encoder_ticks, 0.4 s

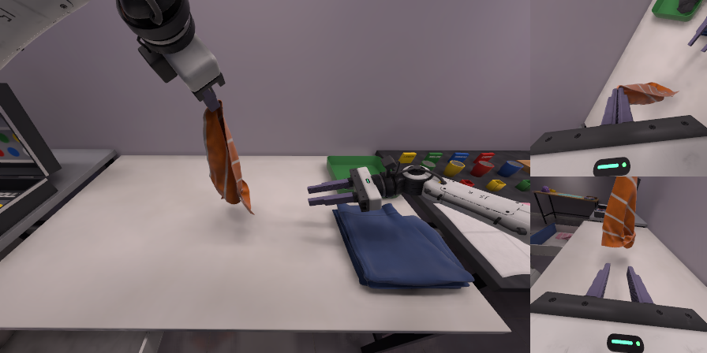R joints 65 57 -80 82 -29 54 -90, 529 -143 987, 14 92 -36, 99 -15 0, 40. L joints 108 30 -69 105 -110 102 16, 545 114 1255, 69 -1 -72, -57 -62 -54, 1. Torso joints 398. Base. Head 0 40. Camera 155 0 1376, 77 0 -64, 0 -100 0
2791,2692,1141,2980,1717,2667,1022,40,3272,2393,1264,3237,794,3203,2233,1,398,0,0,2048,2048,2503

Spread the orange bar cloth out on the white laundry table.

2781,2697,1146,2988,1722,2640,1026,40,3262,2386,1270,3224,776,3202,2323,0,398,0,0,2048,2048,2503
